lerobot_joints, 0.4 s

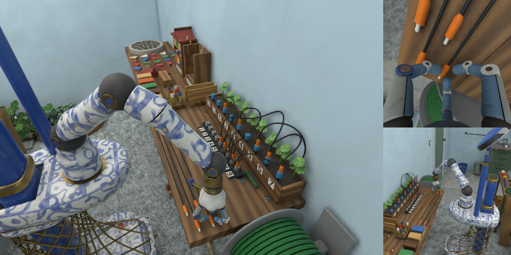R joints 41 45 6 92 -11 43 -29, 465 -319 12, -3 -6 -100, 100 1 -3, 23, tips 0 -20 133, 17 10 133, -17 10 133. Torso joints 520. Base. Camera 278 -726 750, 24 76 -61, 95 -32 -3
{"j1.pos": 40.7, "j2.pos": 45.0, "j3.pos": 6.0, "j4.pos": 91.7, "j5.pos": -11.3, "j6.pos": 43.2, "j7.pos": -29.1, "grip.pos": 16, "thumb_x.pos": 0.0, "thumb_y.pos": -19.7, "thumb_z.pos": 132.5, "index_x.pos": 17.2, "index_y.pos": 10.0, "index_z.pos": 132.5, "middle_x.pos": -16.7, "middle_y.pos": 9.7, "middle_z.pos": 132.8, "t1.pos": 520.3, "forward.pos": 0.0, "left.pos": 0.0, "turn_left.pos": 0.0}

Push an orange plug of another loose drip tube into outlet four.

{"j1.pos": 40.6, "j2.pos": 46.0, "j3.pos": 5.8, "j4.pos": 91.9, "j5.pos": -11.5, "j6.pos": 41.9, "j7.pos": -28.8, "grip.pos": 16, "thumb_x.pos": 0.0, "thumb_y.pos": -19.6, "thumb_z.pos": 132.5, "index_x.pos": 17.4, "index_y.pos": 9.7, "index_z.pos": 133.1, "middle_x.pos": -17.0, "middle_y.pos": 9.7, "middle_z.pos": 133.0, "t1.pos": 520.3, "forward.pos": 0.1, "left.pos": -0.1, "turn_left.pos": 0.0}
